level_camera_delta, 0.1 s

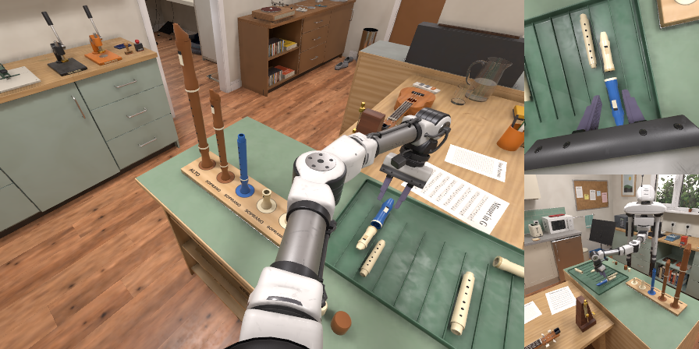R 357 548 475, -21 94 -26, -77 0 64, 37. Base. Camera 645, 0 69 73, 100 0 0

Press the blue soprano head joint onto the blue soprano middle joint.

R501519501499500501500 B500500500
